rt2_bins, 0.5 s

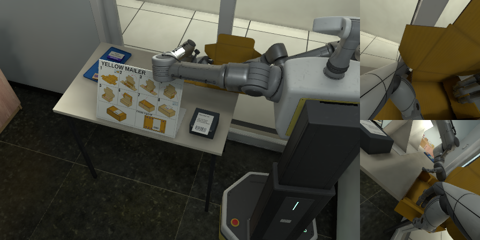R 472 207 850, 7 -2 -100, 14 99 -1, 34, tips 15 29 134, 25 77 135, 7 81 135, -11 75 132. L 523 377 844, -28 -81 -52, -95 17 25, 104, tips 6 40 114, 25 -143 112, 6 -115 135, -12 -143 108. Base. Camera -788 406 2090, 61 8 -79, 12 -99 -1

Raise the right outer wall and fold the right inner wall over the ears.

0 128 125 115 118 128 127 185 128 132 128 128 128 128 128 128 128 128 128 128 128 128 128 128 128 128 0 128 128 128 128 128 128 128 128 128 128 128 128 128 128 128
